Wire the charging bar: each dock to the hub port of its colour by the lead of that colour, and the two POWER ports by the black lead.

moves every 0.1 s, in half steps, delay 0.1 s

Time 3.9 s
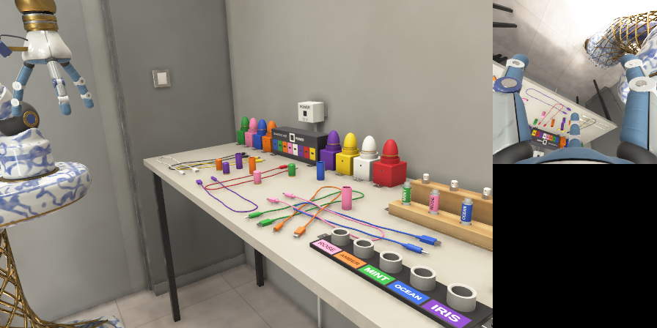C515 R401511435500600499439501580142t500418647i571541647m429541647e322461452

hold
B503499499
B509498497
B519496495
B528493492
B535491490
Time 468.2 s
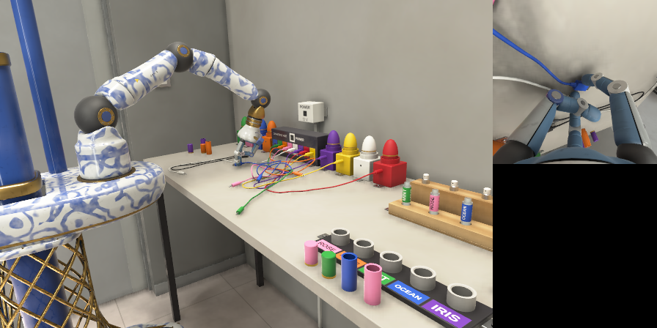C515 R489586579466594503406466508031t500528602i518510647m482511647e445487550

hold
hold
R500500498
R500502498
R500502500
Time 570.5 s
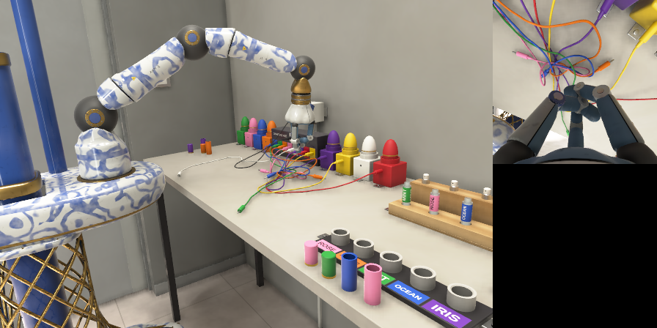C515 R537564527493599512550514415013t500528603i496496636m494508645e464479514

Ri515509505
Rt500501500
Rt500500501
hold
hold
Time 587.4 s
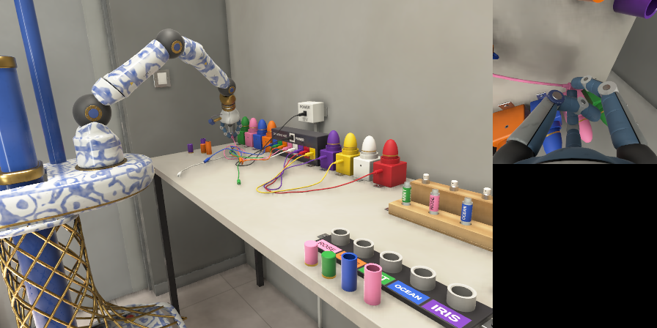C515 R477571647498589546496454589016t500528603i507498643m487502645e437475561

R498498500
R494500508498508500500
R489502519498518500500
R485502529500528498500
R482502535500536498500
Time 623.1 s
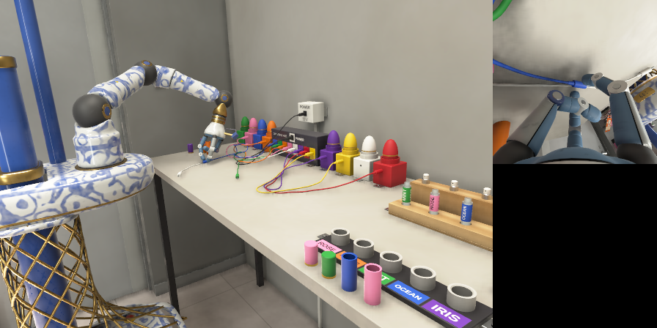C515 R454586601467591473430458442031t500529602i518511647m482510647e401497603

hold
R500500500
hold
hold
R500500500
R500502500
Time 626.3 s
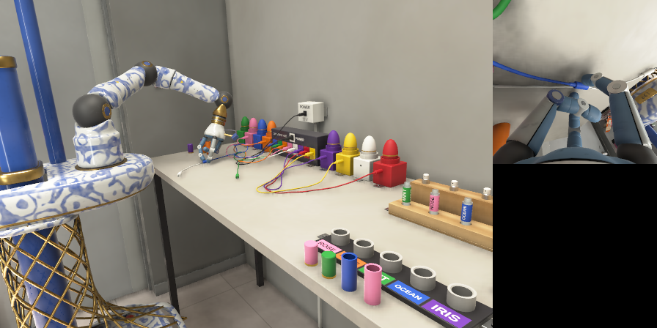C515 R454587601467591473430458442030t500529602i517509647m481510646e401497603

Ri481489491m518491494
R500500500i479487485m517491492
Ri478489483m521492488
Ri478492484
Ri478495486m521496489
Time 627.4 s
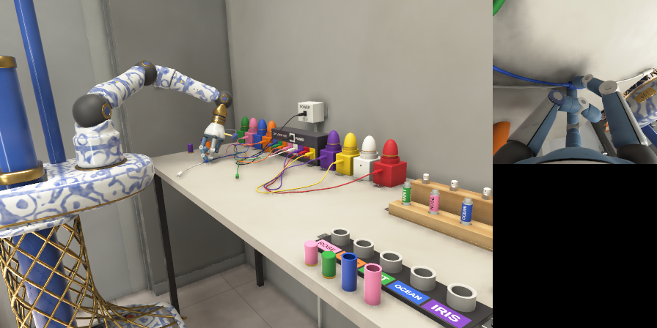C515 R454585601468591473430458442016t500529602i509499643m489500644e400495603

R500476500
R500488500
hold
hold
hold
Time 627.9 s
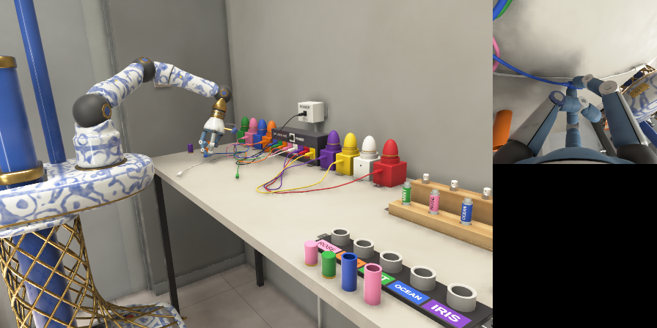C515 R454581601468591473430458442016t500529602i509499643m489500644e400494602

hold
hold
R506482502
R512464507500496500500
R517456511500480500500
R519456515500460500500
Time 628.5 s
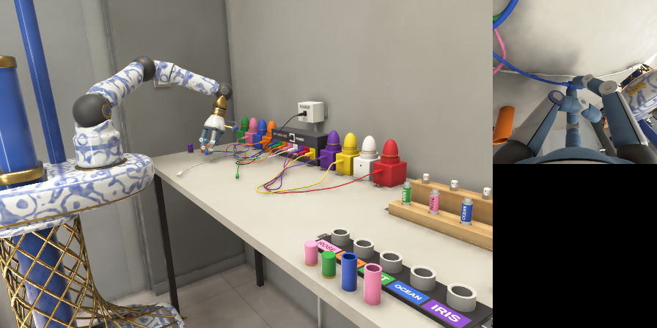C515 R455576602468591472432458440016t500529602i509499643m489500644e400492601

R521462519500450500500e492498502
R523470519498448500500
R525476519498448500500
R523480517498448500500
R521482517500448500500
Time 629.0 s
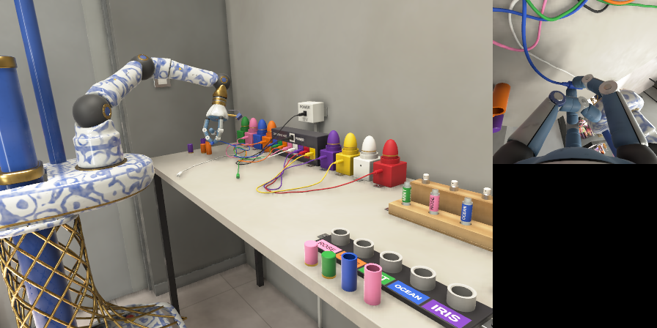C515 R462568606484591461465458417016t500529602i509499643m489500644e399491601

R519484517500448500500
R519484519500448500500
R517486519498448500500
R517488519498448498500
R517490521500448498500
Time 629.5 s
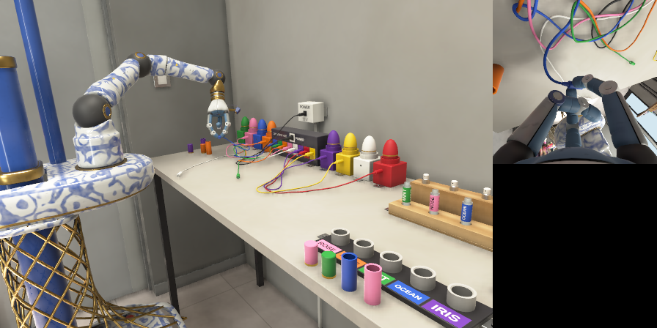C515 R467564611501590457503457410016t500529602i509499643m489499644e396489601

R515490521500448500500
R515492519500448500500
R513492521500448498500
R513492521498448498500
R515494519498450498500e480482493
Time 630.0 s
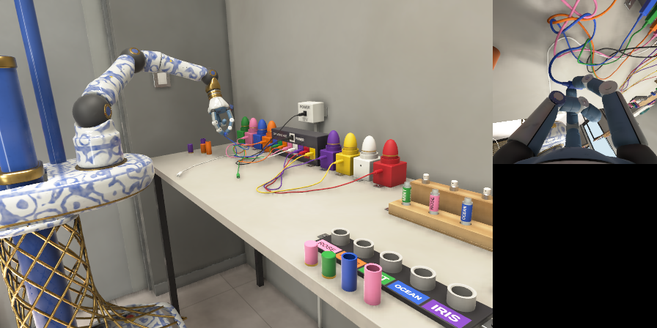C515 R472562617523590464548457424016t500529602i509499643m489499644e390483599

R515496519500450500500e484480491
R515494519500448500500
R515496519500446500500
R515498519500448498500
R515498521500450498500
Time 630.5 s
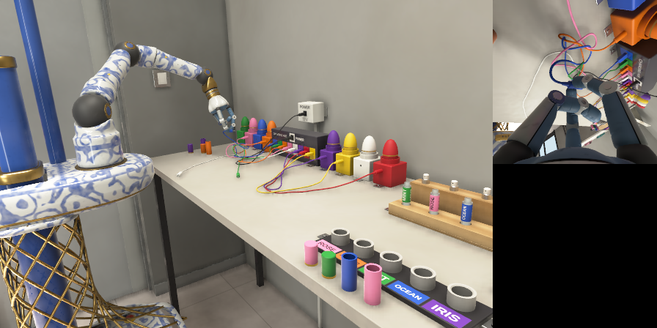C515 R477561623537590479578457455016t500529602i509499643m489499644e388476596

R517500521500448500500
R519502521500448500500
R519504521500450500500
R519504525500448500500
R519510525500448500500
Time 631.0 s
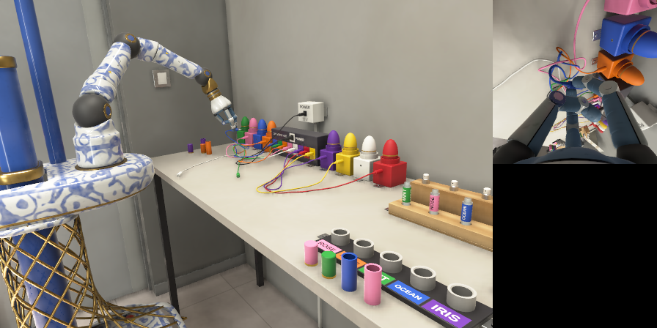C515 R482561629543590498590457496016t500529602i509499643m489499644e393470590

R521514525500448500500
R523520525500448500500
R525526525500450500500
R527542525500464500500
R529554523502480500500
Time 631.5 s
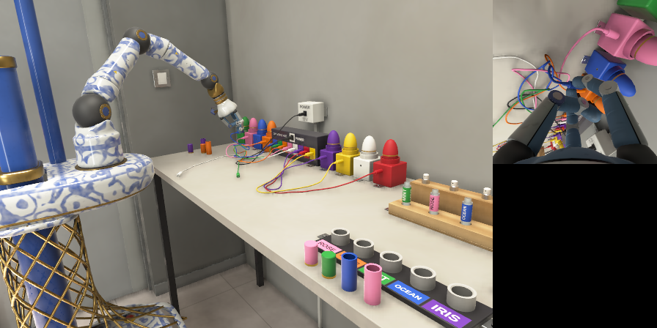C515 R487567637540590517582457536016t500529602i509499643m489499644e407470585

R525550519502490500500
R519534511
R512516507
R506506504
hold
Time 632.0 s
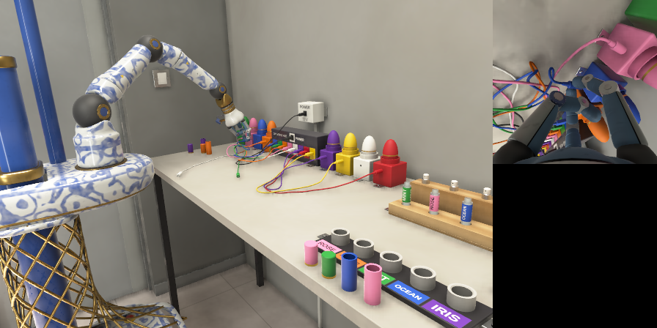C515 R492576641539590520580457541016t500529602i509499643m489499644e413477587

hold
hold
R512502507496498506500
R523506511494496510500
R523506511496496508500
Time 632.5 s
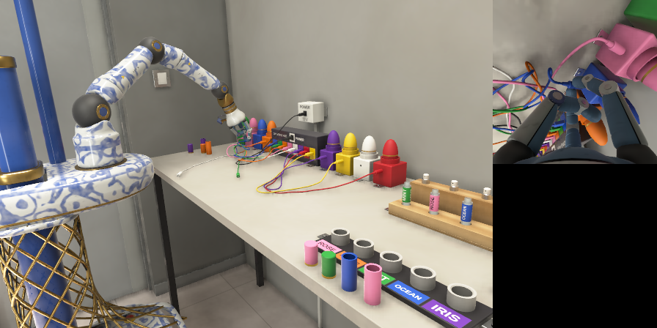C515 R495577642535592518581460543016t500529602i509499643m489499644e416480587

R516502509
R512498509
R512500509
R514500507
R512500507
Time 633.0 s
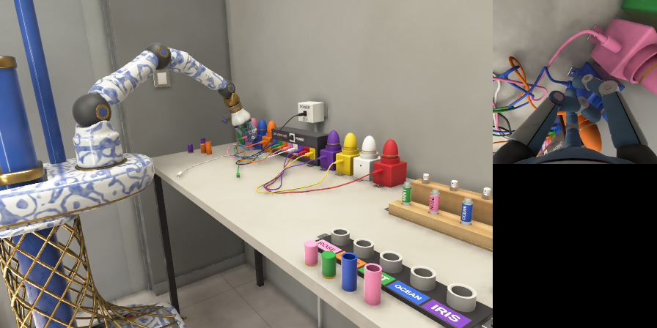C515 R498577644534592518581462544016t500529602i509498643m489498644e420484588

R514500507
R514500507
hold
hold
hold
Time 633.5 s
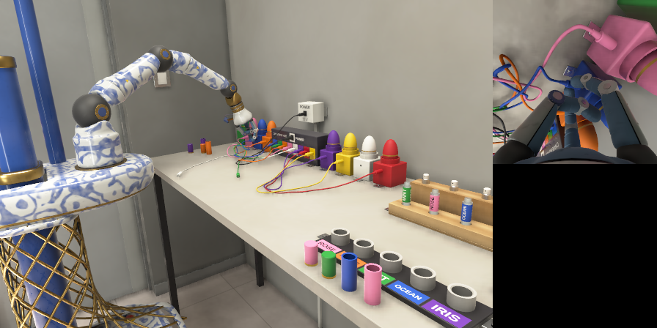C515 R500576645534592518581462544017t500529602i509496642m489495643e421485588

Ri500503500m500504499
Ri513507501m489507499
Ri511507499
R502502500i512506499m488506498
Ri506507503m495507503
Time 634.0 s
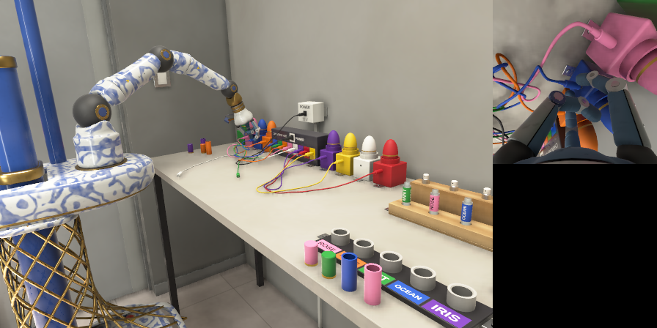C515 R501577645534592518581462544030t500529602i519502641m480502641e421486588

Ri500506505m501506505
Ri497505505m505505505
Ri493505503
Ri490506503m506502501
Ri487508501m507502500
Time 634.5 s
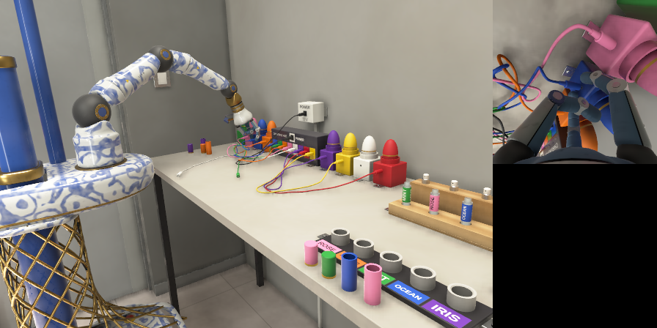C515 R500577646534592518581462544029t500529602i519507648m482508646e421485588

Ri487509499m507502500
Ri491510497m504501500
R504500498i502503500m500500499
R487496487504498492500i504500500m496499500
R467492476509496484500i505498500m495497500
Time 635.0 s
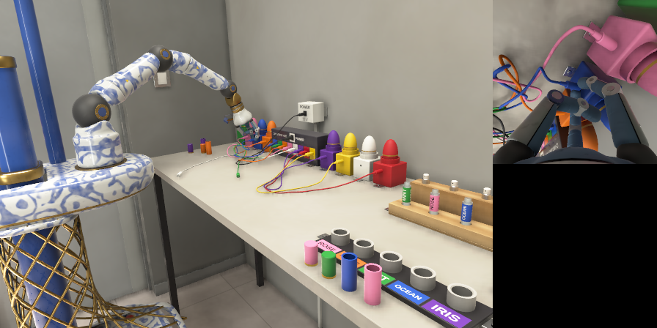C515 R499577645536591520580459545024t500529602i512509647m485509646e419483588

R467498476509496486500t500500499i505497500m495498500
R485510485i503500500m499501500
R498514494i502503500m501502500
R500506498t500500501m502502500
hold
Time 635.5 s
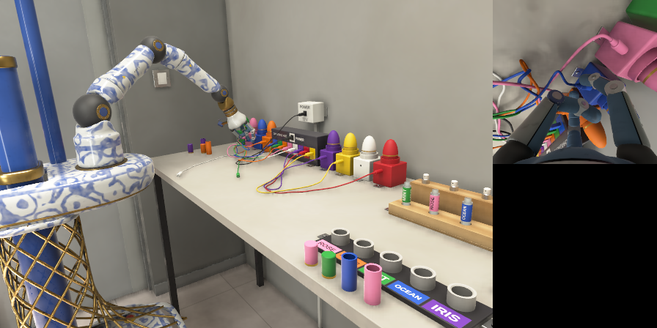C515 R495578642541588524576453545028t500529601i516508647m483509647e416477586

hold
hold
R500502498
hold
Rt500500499
